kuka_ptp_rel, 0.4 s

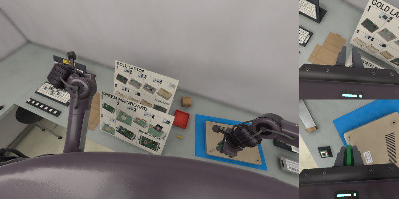R joints 59 83 -100 120 -55 -23 -126, 283 -336 146, 0 0 -100, 92 -39 0, 17. L joints 4 9 0 122 67 -95 122, 494 329 330, 56 6 -83, 10 -99 0, 14. Torso joints 917. Base. Camera 122 5 813, 52 5 -85, 9 -100 0

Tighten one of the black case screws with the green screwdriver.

R: PTP_REL {A1 -1.99, A2 -2.03, A3 -0.99, A4 -2.74, A5 3.21, A6 -0.68, A7 -1.50}
R: GRIP(0.1)
